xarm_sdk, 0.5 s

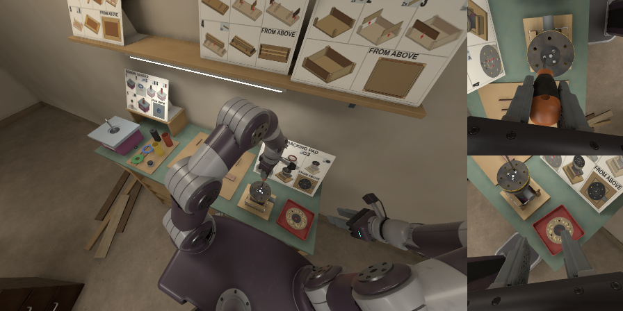R 324 -245 380, 33 47 -82, 82 -58 -1, 44. L 421 49 332, 1 0 -100, -95 30 -1, 33. Base. Camera 9 30 973, 55 25 -80, 42 -91 0
right.set_servo_cartesian([323.7, -244.7, 380.4, -179.5, -35.0, 54.3])
right.set_gripper_position(397)
left.set_servo_cartesian([420.8, 48.7, 331.8, -179.7, 0.1, -107.7])
left.set_gripper_position(297)
base.move(0.0, 0.0, 0.0)

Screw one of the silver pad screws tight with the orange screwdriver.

right.set_servo_cartesian([323.9, -244.9, 380.3, -179.5, -35.0, 54.4])
left.set_servo_cartesian([421.3, 46.9, 331.9, -179.7, -0.2, -44.5])
left.set_gripper_position(3)
base.move(0.0, -0.2, 0.0)
